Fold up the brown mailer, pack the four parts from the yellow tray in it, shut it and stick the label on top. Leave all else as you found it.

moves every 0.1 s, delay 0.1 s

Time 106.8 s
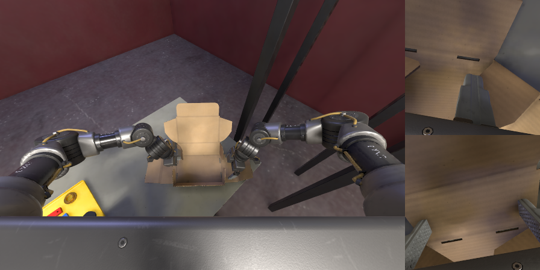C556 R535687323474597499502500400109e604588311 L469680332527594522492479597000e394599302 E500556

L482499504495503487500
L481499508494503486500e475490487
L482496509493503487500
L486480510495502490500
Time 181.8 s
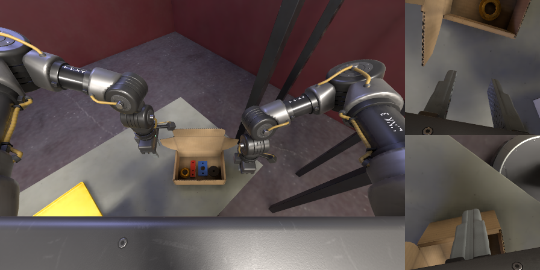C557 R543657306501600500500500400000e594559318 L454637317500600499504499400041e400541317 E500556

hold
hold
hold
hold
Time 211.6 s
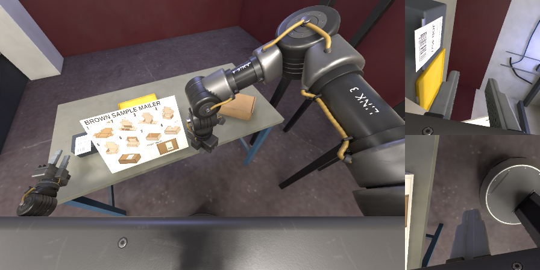C556 R501638320500600500576500435000e552536326 L349647322482510598496401509030e347582242 E500556

L498544508503500501500e525549489
L497546512e530552494
L496542516502499501500
L496530524
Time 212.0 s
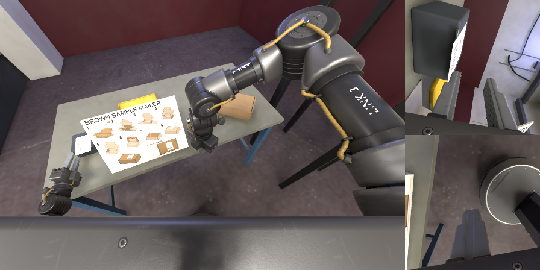C556 R501638320500600500576500435000e552536326 L348663326483506598497400506030e356599239 E500556

L496517529
L495506529
L496504522
L498501512
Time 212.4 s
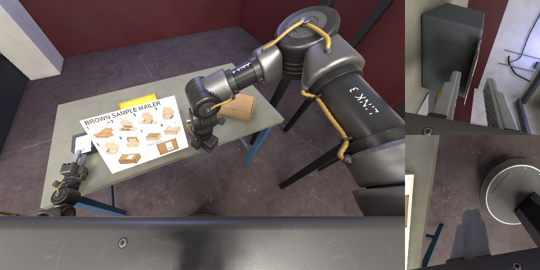C556 R501638320500600500576500435000e552536326 L347670336483505598498400505030e365610244 E500556

hold
L500499500500500500500
L500500500500500500470
hold
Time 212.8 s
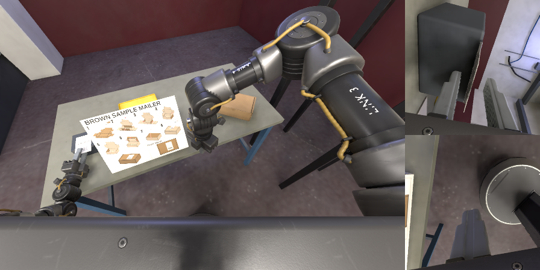C556 R501638320500600500576500435000e552536326 L346670338482505598498400505030e366611246 E500556

hold
hold
hold
hold
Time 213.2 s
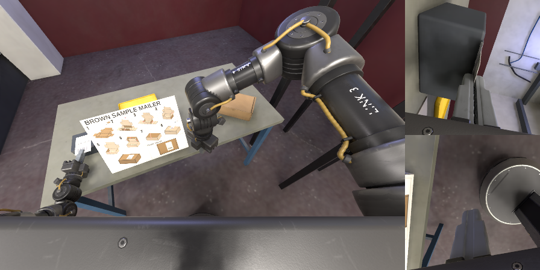C556 R501638320500600500576500435000e552536326 L346670339482505598498400505000e366611246 E500556

hold
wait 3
L503496492
L506489484
L508475479498500499500
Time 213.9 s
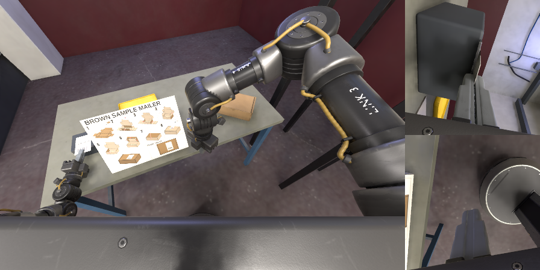C556 R501638320500600500576500435000e552536326 L346669338482505598498400505000e366611246 E500556

L507460483
L506449487498501499500
L506446491497501499500
L506444494
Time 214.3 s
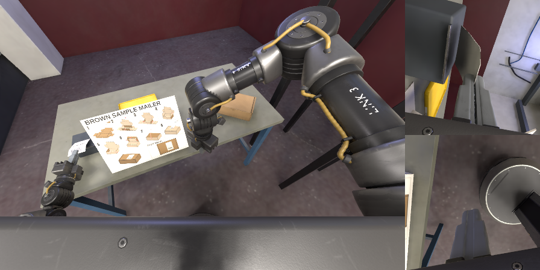C556 R501638320500600500576500435000e552536327 L349657331482508598497400507000e354596241 E500556

L507443495499502500500
L508442496500503500500
L508441497500504501500
L510442499
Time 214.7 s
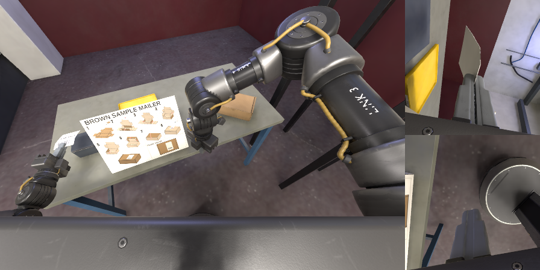C556 R501638320500600500576500435000e552536326 L351635329484510598496401510000e345575238 E500556

L510442500500503501500
L510443500500504500500
L509443499
L509448498501503501500
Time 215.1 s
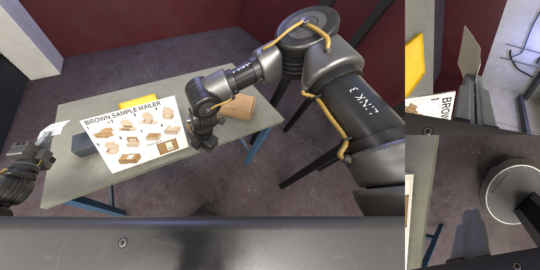C556 R501638320500600500576500435000e552536326 L355613328488511599498401511000e341555236 E500556

L508453499501503501500e501458491
L506463499
L504471500500502500500
L503485499
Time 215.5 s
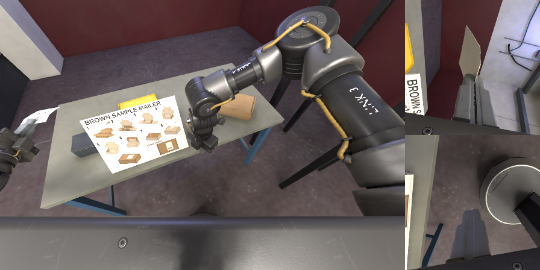C556 R501638320500600500576500435000e552536326 L358595328491510599499401510000e341538233 E500556

hold
hold
hold
L500500500
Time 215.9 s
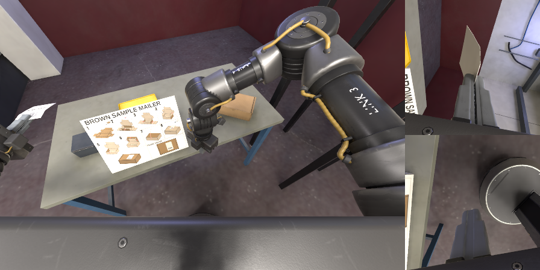C556 R501638320500600500576500435000e552536326 L359591328492511599499401511000e341534233 E500556

hold
L500499500
hold
hold
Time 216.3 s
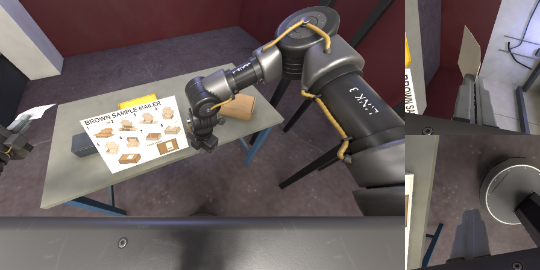C556 R501638320500600500576500435000e552536326 L359591328492511599499401511000e341534233 E500556

hold
B500500498
B500500491
B500500482
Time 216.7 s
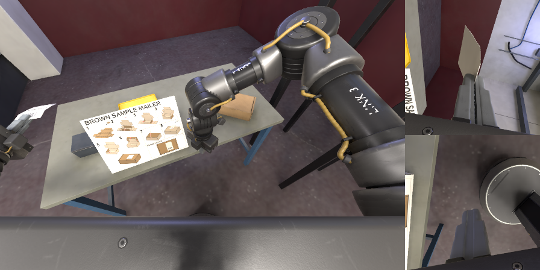C556 R501638320500600500576500435000e552536326 L359591328492511599499401511000e342534232 E500556

B500500471
L502499501 B500500462
R502500500 B500500453
R502500500 L502500501 B500500445
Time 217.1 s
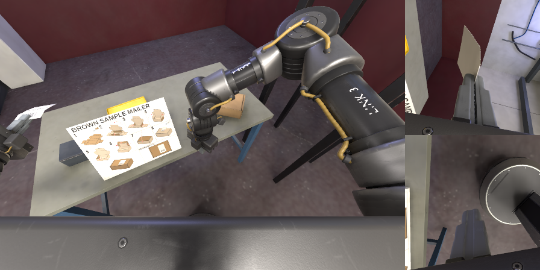C556 R501638320500600500576500435000e550536327 L359591328492511599499401511000e341534230 E500556

L502500501 B500500437
B500500431
B500500427
R501500500 B500500422
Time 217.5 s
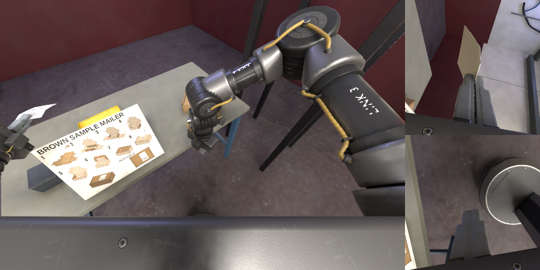C556 R501638320500600500576500435000e549536328 L359591328492511599499401511000e341534228 E500556

L501499500 B500500418
B500500415
B500500416
B500500416
